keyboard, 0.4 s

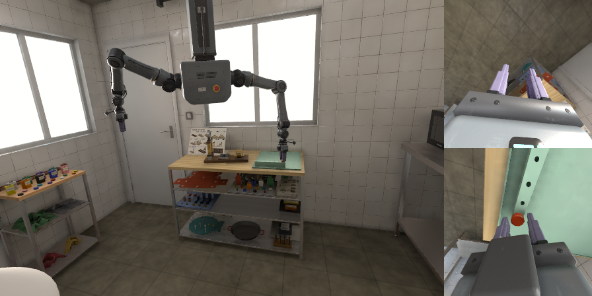R 459 579 1754, 0 100 0, -15 0 99, 40. L -752 240 1653, 0 100 0, -21 0 98, 40. Base. Camera 655, -2 25 97, 100 7 0

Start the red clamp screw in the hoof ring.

R> f9 e1 x40
